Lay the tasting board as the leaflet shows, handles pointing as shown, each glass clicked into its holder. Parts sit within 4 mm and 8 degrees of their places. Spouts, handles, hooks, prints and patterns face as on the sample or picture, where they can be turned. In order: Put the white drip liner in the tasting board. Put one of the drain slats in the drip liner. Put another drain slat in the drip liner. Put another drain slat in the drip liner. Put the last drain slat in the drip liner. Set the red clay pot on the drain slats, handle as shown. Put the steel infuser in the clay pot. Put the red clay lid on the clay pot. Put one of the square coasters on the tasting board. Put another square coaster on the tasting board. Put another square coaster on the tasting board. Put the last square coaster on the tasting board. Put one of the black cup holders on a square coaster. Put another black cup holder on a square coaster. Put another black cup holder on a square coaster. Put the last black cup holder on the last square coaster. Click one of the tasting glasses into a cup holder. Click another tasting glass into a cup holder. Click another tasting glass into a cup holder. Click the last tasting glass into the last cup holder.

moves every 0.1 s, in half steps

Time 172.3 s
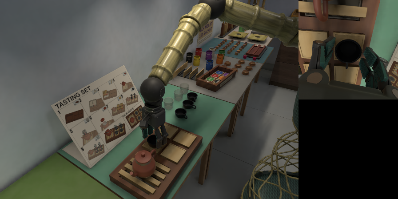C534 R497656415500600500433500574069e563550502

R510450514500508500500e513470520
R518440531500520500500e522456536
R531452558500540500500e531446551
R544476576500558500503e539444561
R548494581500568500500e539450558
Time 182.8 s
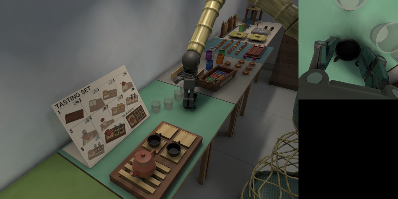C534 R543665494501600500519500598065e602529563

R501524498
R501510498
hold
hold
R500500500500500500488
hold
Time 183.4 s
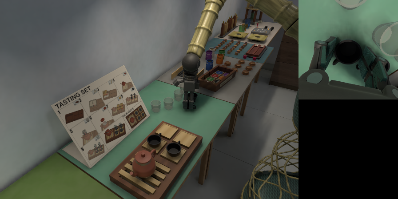C534 R544669494500600500519500598065e600531563

hold
hold
hold
R500498500500500500495
hold
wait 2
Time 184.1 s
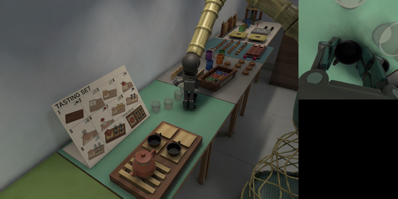C534 R544669494500600500519500598056e600531563

R499486497
R495470492500496500500
R484460470500480500500e498490492
R469460442500464500500e477498476
R456468424500446500500e461506461
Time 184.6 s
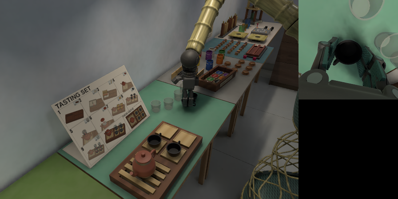C534 R540661488500600500505500600056e599529560

R454476416500434500500e454514456
R453478415500428500500e453520458
R454480420500426500500e453524458
R456484421499424502500e457526460
R457486422499424502500e458526458
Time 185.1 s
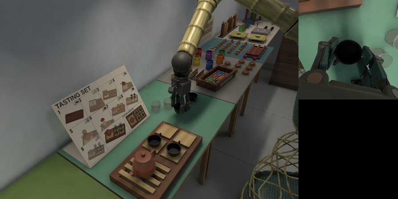C534 R528655466500600501442500582056e587534548

R457486422500424500500e457528456
R456484421498424499500e458528451
R455488419498428499500e458528447
R455490419499432502500e459530445
R459496423499442502500e461532446
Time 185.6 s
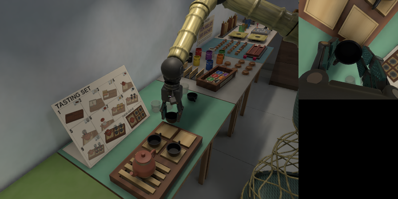C534 R517652446501600500405501532056e575542534

R464504434499456502500e468526451
R477514461499476502500e478520467
R493518486499490502500e489516488
R500512500
hold
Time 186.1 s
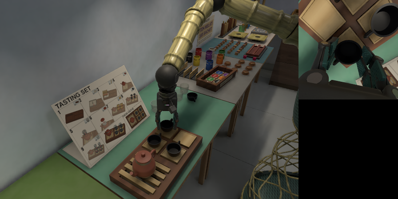C534 R511655435500600500400500505056e570547527

hold
hold
R500506500
R499512497
R499514497
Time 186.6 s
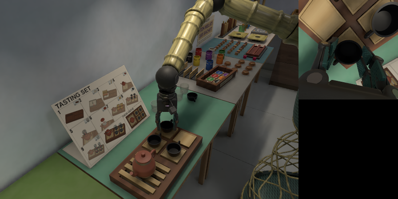C534 R511656435500600500400500505056e570548527

R500510500
R500506500
R500502500500500500512
hold
hold
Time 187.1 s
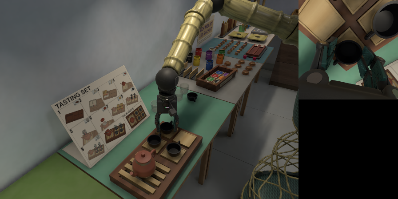C534 R510658435500600500400500505061e569549526

hold
hold
R501500498
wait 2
R500500500
R500498500
R500484500
R502466504500504500500e508484505
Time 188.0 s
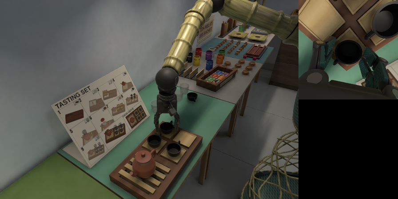C534 R511657435500600500400500505068e570548526

R511448519500514500500e520470520
R521440537500528500500e534454536
R531450558500550500500e542450549
R541474572500566500496e547456556
R541494577501574498500e546462554
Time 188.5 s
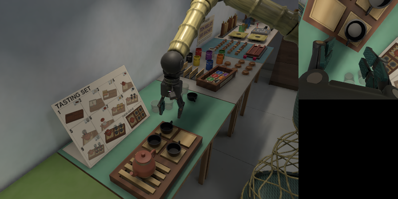C534 R517645447499600500408499539068e579537537

R539500573501578498500e543466544
R536504569501580498500e542466539
R537508564500578500500e540468533
R535510563500578500500e538468529
R534508562500578500500e537470524
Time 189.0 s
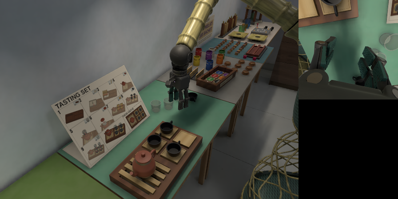C534 R527646465500600500458500591064e590528547

R530508560501578498500e536470521
R531508558501578498500e535472520
R533508559500578500500e537470519
R533508559500578500500e538468515
R534510562501578498500e538470515
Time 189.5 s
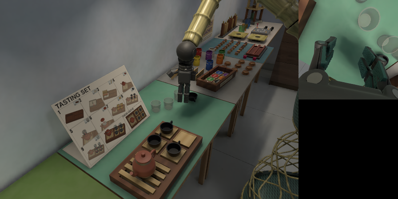C534 R536649482500600499530501595064e601520553

R534508565503580499500e538470515
R536510566502578501500e539470513
R538510567500578500500e540470512
R540514571500576500500e540472512
R540516571501572498500e537476512
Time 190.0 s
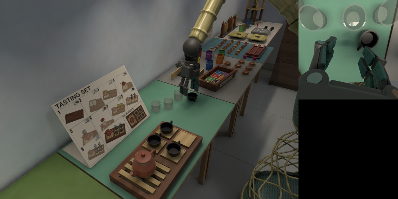C534 R544652498500600500582500557064e612512557

R538520567501560498500e530482510
R533524559501548498500e522488507
R521526537502530501500e506496502
R507524514e493504496
R502514501e490504493
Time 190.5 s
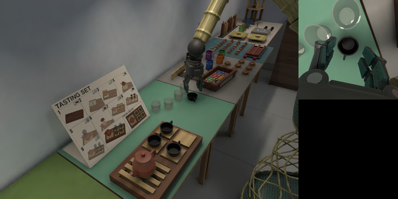C534 R552659513499600500599501516064e616510559

R499504497501500498500e495502497
Re497500498
R500500500
R500498500500498500503
R500490500500492500500
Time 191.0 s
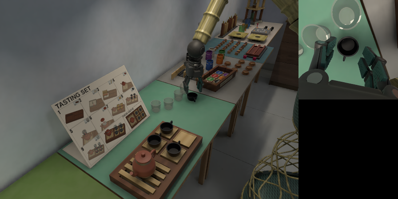C534 R552659513500600500599500516065e615510559

R501482498500484500500
R501484498500468500500
R499492497500452500500e512518529
R500500500500442500500e509526534
R500504500500438500500
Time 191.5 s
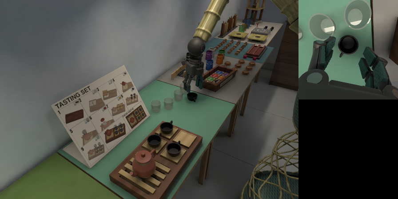C534 R552656512500600500587500549067e618513565

R501506498500442500500e504526527
R499506497500452500500
R500510500500472500500
R500514500500488500500
R501510498
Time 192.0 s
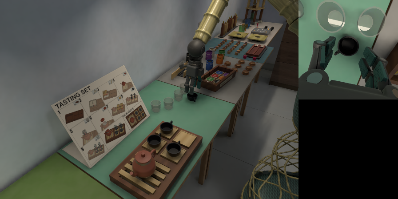C534 R552659512500600500565500576067e618518569

hold
hold
R500518500500502500500e490510501
R500536500e478518498
R500542500500502500500e474518495
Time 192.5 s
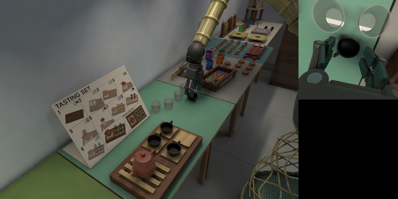C534 R552663513500600500565500576067e615520569

R500536500e477516495
R502524501
R500510500
hold
hold
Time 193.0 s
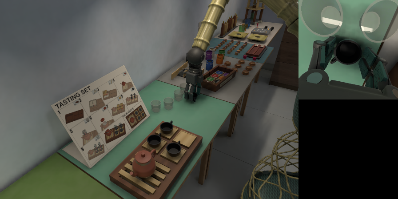C534 R552669513500600500566500575067e612522568

R501498498500500500485
hold
R500500500
hold
hold
R500500500500500500494
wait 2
R499486497
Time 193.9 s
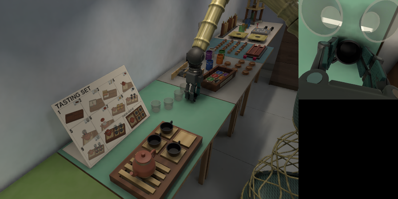C534 R552669513500600500566500576057e612522568

R498472492500498500500
R492462468500484500500e504486491
R484458440501468498500e489490481
R478462417501450498500e470496469
R474468404500438500500e459500464
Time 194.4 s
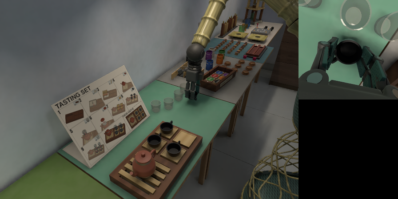C534 R549660501500600501547499588057e610520564

R475474403500430500500e456508465
R477478407498428499500e457514467
R478482409498426499500e459516468
R477482411497426501500e458516466
R478482417497426501500e460518467
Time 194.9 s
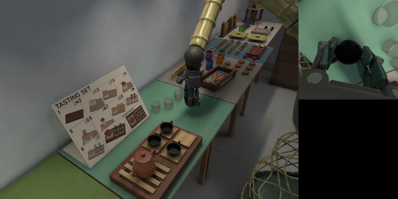C534 R543654476500600501481499598057e598522553

R479482418500426500500e460518467
R479484418500426500500e459522464
R478482417500426500500e460522462
R476482415498426499500e460522460
R477482414498426499500e459522457
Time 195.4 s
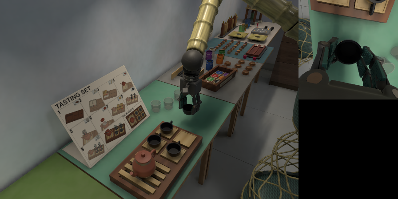C534 R537649454501600501423500563057e587528543

R478484409499426502500e458524451
R476486404499428502500e455526445
R475494403500432500500e453530436
R474506404498438499500e454534435
R481526423497454501500e460536443
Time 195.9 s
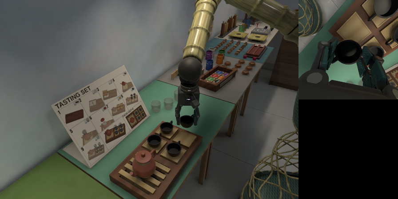C534 R531647429501600501400501504057e575536526

R488540449499472502500e468536458
R495540475499486502500
R497530493
R500514500
hold
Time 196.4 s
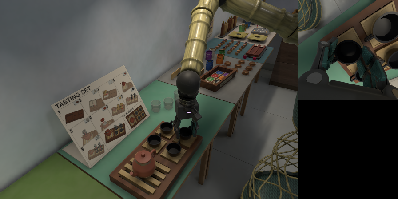C534 R529655422500600500401500490057e570542520

hold
hold
R499506502500498500500
R501512503500494500500
R502514501
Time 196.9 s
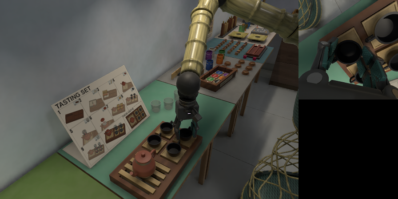C534 R529656422500600500401500487057e570542520

R500510500
hold
R501502498500500500512
hold
hold
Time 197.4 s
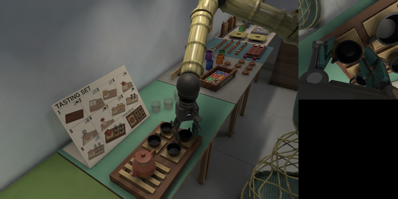C534 R529658422500600500401500487069e569543520

R500500500
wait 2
R500484500
R499466502e509486508
R495440511500506500500e517474518
R488426526500514500500e526464529
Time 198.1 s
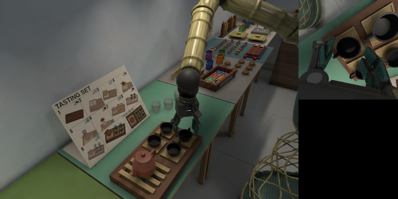C534 R529651423500600500401500489069e571540522

R475434557500532500500e534464543
R462456588500550500500e536472554
R454480604500564500500e533482555
R453500605500574500500e528490549
R456512600500578500500e523494541
